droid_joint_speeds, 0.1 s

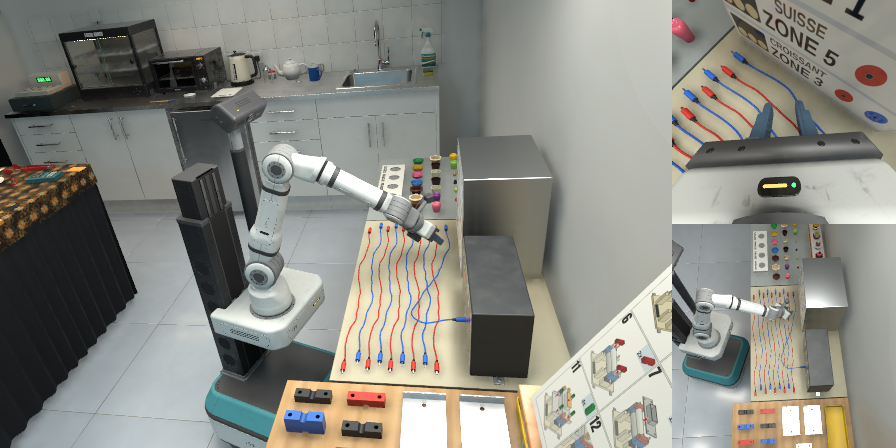R joints -15 13 107 50 39 -80, 582 253 56, 33 58 -74, 87 -49 0, 32. Torso joints 226. Base. Camera 998 -1059 909, -45 75 -49, 88 46 -11

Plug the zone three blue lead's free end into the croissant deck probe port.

[-0.44, 0.19, -0.21, -0.04, -0.03, -0.01, 0.71, 0.000, 0.000, 0.000, 0.00]
